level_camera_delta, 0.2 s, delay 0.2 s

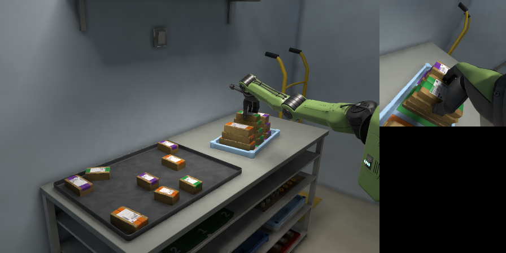R 312 532 1660, -7 100 6, 53 -1 85, 58, tips 16 8 124, 21 81 126, 4 81 126, -12 81 122. Base. Camera 1438, 1 34 94, 100 -2 0

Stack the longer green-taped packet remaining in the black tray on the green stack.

R498459493500495499516t499495500i500509500m500510500r500510500 B500500500
